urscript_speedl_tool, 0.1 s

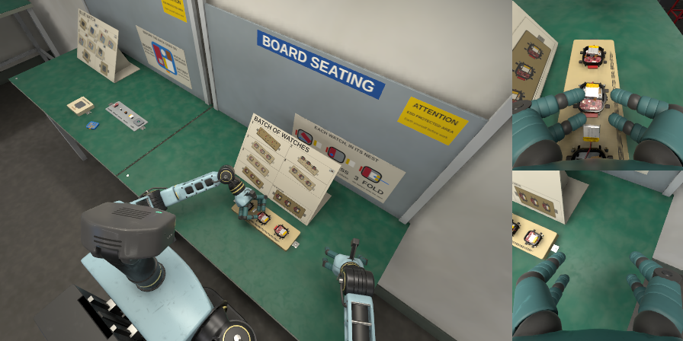R 283 906 311, 14 82 55, 97 1 -25, 87, tips 19 -52 131, 19 52 131, -19 52 131, -19 -52 131. L 19 1032 529, 60 62 -50, -64 0 -77, 28, tips 19 22 109, 19 -22 109, -19 -22 109, -19 22 109. Base. Camera 1891, 0 81 59, 100 0 0

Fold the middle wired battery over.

speedl(in_tool([0.000, 0.000, 0.000, 0.00, 0.00, 0.00]), a=5) # right
rq_move(56) # right
set_thumb([0.000, 0.000, 0.000]) # right
set_index([0.000, 0.000, 0.000]) # right
set_middle([0.000, 0.000, 0.000]) # right
set_ring([0.000, 0.000, 0.000]) # right
speedl(in_tool([-0.022, 0.004, -0.060, 0.00, -0.52, 0.01]), a=5) # left
rq_move(191) # left
set_thumb([0.000, 0.000, 0.000]) # left
set_index([0.000, 0.000, 0.000]) # left
set_middle([0.000, 0.000, 0.000]) # left
set_ring([0.000, 0.000, 0.000]) # left
set_base([0.000, 0.000, 0.00])
